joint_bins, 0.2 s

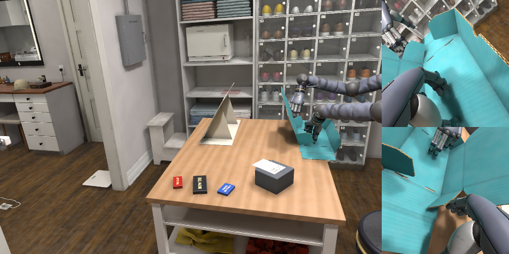R joints 59 28 -34 60 72 -89 -62, 643 -240 904, 3 -10 -99, 23 97 -9, 96, tips 15 -12 123, 20 105 124, 4 106 125, -13 107 122, -28 105 102. L joints 83 31 -100 83 105 -41 -41, 571 40 858, 10 0 -99, -13 99 -1, 49, tips 15 -15 124, 24 -80 125, 7 -77 125, -10 -41 61, -22 -40 55. Torso joints 670. Base. Camera 725 1599 1523, 31 -88 -36, -95 -30 -7

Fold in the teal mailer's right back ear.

119 131 130 151 132 129 119 255 128 128 128 129 128 128 128 128 128 128 128 128 128 128 128 128 128 128 128 128 128 128 90 128 128 128 128 128 128 128 128 128 128 128 128 128 128 128 128 128 128 128
